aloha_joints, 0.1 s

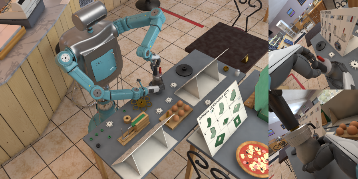R joints 44 -7 -75 54 119 -16 -8, 400 257 86, -40 85 -35, 90 43 1, 71, tips 15 3 125, 21 89 125, 4 91 125. L joints 120 32 -120 114 99 -104 170, 395 240 262, 0 -1 -100, 11 -99 1, 37, tips 16 -21 124, 22 -73 126, 5 -73 125. Torso joints 400. Base. Camera 1312 -735 1486, -52 43 -73, 70 71 -7
[2.088, 0.556, -2.091, 1.992, 1.726, -1.815, 2.973, 0.38, 0.016, -0.021, 0.124, 0.022, -0.073, 0.126, 0.005, -0.073, 0.125, 0.761, -0.116, -1.301, 0.940, 2.075, -0.277, -0.141, 0.74, 0.015, 0.003, 0.125, 0.021, 0.089, 0.125, 0.004, 0.091, 0.125, 0.400, 0.000, 0.000, 0.000]

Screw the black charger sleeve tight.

[2.089, 0.557, -2.091, 1.996, 1.722, -1.814, 2.968, 0.36, 0.016, -0.024, 0.124, 0.021, -0.070, 0.126, 0.005, -0.070, 0.125, 0.760, -0.116, -1.300, 0.941, 2.075, -0.277, -0.141, 0.59, 0.018, 0.037, 0.121, 0.020, 0.066, 0.124, 0.004, 0.079, 0.124, 0.401, 0.000, 0.000, 0.000]
